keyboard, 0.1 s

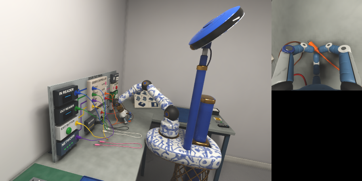R -27 657 1332, 47 85 24, -75 53 -40, 15, tips 0 -16 132, 13 7 133, -13 6 132. Base. Camera 663, 2 24 97, 100 -8 0

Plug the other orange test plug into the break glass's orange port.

> x4 index -1 -1 0 middle 1 -1 0
